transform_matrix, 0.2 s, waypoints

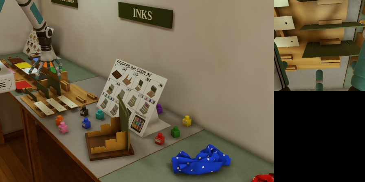R 450 297 1007, 1 -1 -100, 82 58 1, 158, tips 0 -118 127, 110 -36 130, 53 73 147, -34 47 147, -85 -28 146. Base. Camera -112 -1412 1617, 53 75 -38, 82 -57 0
matrix: -0.577 0.817 0.015 0.450 0.817 0.577 -0.008 0.297 -0.015 0.008 -1.000 1.007; gripper: 0.158; thumb: 0.000 -0.118 0.127; index: 0.110 -0.036 0.130; middle: 0.053 0.073 0.147; ring: -0.034 0.047 0.147; little: -0.085 -0.028 0.146
base: 0.000 0.000 0.000

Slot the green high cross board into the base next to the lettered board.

matrix: -0.619 0.785 0.020 0.448 0.786 0.619 0.002 0.330 -0.010 0.017 -1.000 1.001; thumb: 0.000 -0.118 0.126; index: 0.112 -0.036 0.129; middle: 0.052 0.072 0.147; ring: -0.033 0.046 0.146
